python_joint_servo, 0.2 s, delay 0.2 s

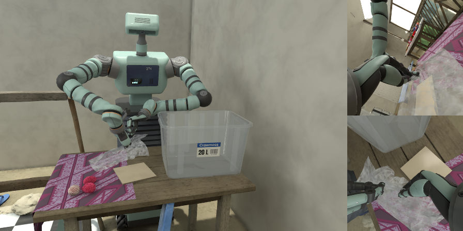R joints 82 50 -85 82 132 -82 48, 466 -134 704, -81 1 -59, 54 42 -73, 0, tips 12 36 106, 13 47 106, 5 37 54. L joints 71 29 -89 117 3 -74 89, 431 -101 739, 53 -23 -82, -43 75 -49, 0, tips 12 -37 103, 19 -43 105, 3 -41 105. Torso joints 142. Camera 1529 -192 1109, -93 26 -24, 26 97 2
right.servo_j([1.435, 0.864, -1.482, 1.434, 2.303, -1.426, 0.837])
right.gripper.move(0.000)
right.move_thumb(0.012, 0.036, 0.106)
right.move_index(0.013, 0.047, 0.106)
right.move_middle(0.005, 0.037, 0.054)
left.servo_j([1.231, 0.503, -1.559, 2.039, 0.048, -1.295, 1.560])
left.gripper.move(0.000)
left.move_thumb(0.012, -0.037, 0.103)
left.move_index(0.019, -0.043, 0.105)
left.move_middle(0.003, -0.041, 0.105)
torso.move(0.142)

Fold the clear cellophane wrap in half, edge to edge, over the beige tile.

right.servo_j([1.435, 0.864, -1.482, 1.433, 2.304, -1.427, 0.837])
right.move_thumb(0.014, 0.049, 0.102)
right.move_index(0.016, 0.032, 0.101)
left.servo_j([1.186, 0.548, -1.586, 1.994, -0.094, -1.197, 1.596])
left.move_thumb(0.013, -0.043, 0.101)
left.move_index(0.018, -0.038, 0.103)
left.move_middle(0.004, -0.038, 0.103)
